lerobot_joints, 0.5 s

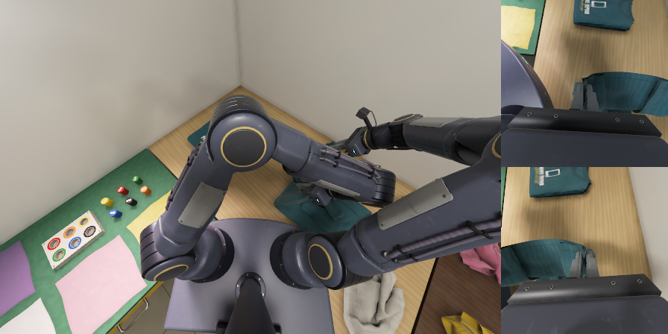R joints -11 13 -41 112 35 48 76, 438 -292 1024, 37 44 -82, 77 -64 0, 6. L joints -60 59 23 83 -48 92 -32, 275 -157 1025, 37 44 -82, 77 -64 0, 4. Torso joints 547. Base. Head 3 60. Camera 38 1 1544, 49 3 -87, 5 -100 0
{"right_j1.pos": -10.9, "right_j2.pos": 13.0, "right_j3.pos": -41.1, "right_j4.pos": 111.7, "right_j5.pos": 35.1, "right_j6.pos": 47.7, "right_j7.pos": 76.2, "right_grip.pos": 6, "left_j1.pos": -59.9, "left_j2.pos": 59.0, "left_j3.pos": 22.8, "left_j4.pos": 83.4, "left_j5.pos": -47.6, "left_j6.pos": 92.5, "left_j7.pos": -32.4, "left_grip.pos": 4, "t1.pos": 547.1, "forward.pos": 0.0, "left.pos": 0.0, "turn_left.pos": 0.0, "pan.pos": 2.9, "tilt.pos": 60.3}

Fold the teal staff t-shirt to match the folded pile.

{"right_j1.pos": -11.2, "right_j2.pos": 12.9, "right_j3.pos": -41.0, "right_j4.pos": 111.9, "right_j5.pos": 35.0, "right_j6.pos": 47.4, "right_j7.pos": 76.5, "right_grip.pos": 7, "left_j1.pos": -59.7, "left_j2.pos": 58.8, "left_j3.pos": 22.8, "left_j4.pos": 83.9, "left_j5.pos": -47.6, "left_j6.pos": 92.2, "left_j7.pos": -32.3, "left_grip.pos": 1, "t1.pos": 547.1, "forward.pos": 0.0, "left.pos": 0.0, "turn_left.pos": 0.0, "pan.pos": 3.1, "tilt.pos": 60.3}
